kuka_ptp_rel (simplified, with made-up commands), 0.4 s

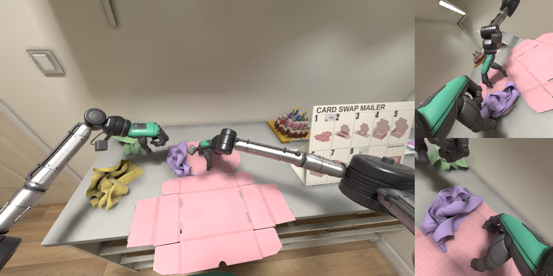R joints 70 38 -79 102 39 -60 57, 541 -43 17, -1 8 -100, 97 26 1, 74, tips 15 2 124, 21 90 126, 4 91 124, -13 91 122, -28 93 108. L joints 46 37 -28 89 92 -74 -54, 542 121 104, 8 -30 -95, -21 93 -31, 21, tips 15 -2 125, 20 -36 70, 5 -40 103, -10 -38 59, -20 -33 59. Torso joints 230. Base. Head -6 33. Camera 147 -9 490, 75 -9 -66, -10 -99 1

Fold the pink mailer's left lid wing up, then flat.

R: GRIP(71.4)
L: PTP_REL {A1 -4.14, A2 -3.68, A3 1.54, A4 -4.61, A5 4.73, A6 1.51, A7 -10.42}
L: GRIP(17.2)
L: SET_index({index_x 1.1, index_y -4.0, index_z -4.4})
L: SET_middle({middle_x 0.7, middle_y 8.6, middle_z -16.1})
L: SET_little({little_x -1.0, little_y -2.9, little_z -2.9})
